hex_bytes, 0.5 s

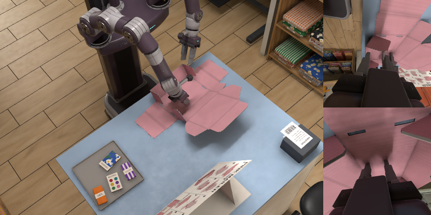R -4 1565 1083, 26 93 26, -70 0 71, 40. L 23 1470 1254, -18 85 -49, 68 -25 -69, 40. Base. Camera 1584, -6 83 55, 100 7 0

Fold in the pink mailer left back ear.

7FC7FD803800800800930B4DB6975D6196D89A8FF1800800800
